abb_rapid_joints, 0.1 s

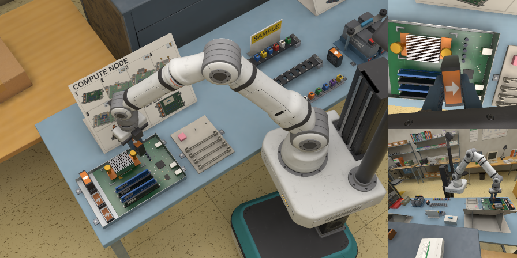R joints 24 36 96 -1 49 41, 574 -235 158, -1 0 -100, -90 -43 1, 24. Torso joints 585. Base. Camera 578 657 1558, -13 -52 -84, -94 33 -6
MoveAbsJ [24.5,35.7,95.8,-0.5,48.9,40.7], vmax, fine, tool0;
g_MoveTo 24.1;
Set_torso [585.0];
Set_base [0.0,0.0,0.0];

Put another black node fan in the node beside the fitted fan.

MoveAbsJ [19.9,41.8,85.1,0.1,53.3,48.4], vmax, fine, tool0;
g_MoveTo 15.1;
Set_base [0.2,0.0,0.0];
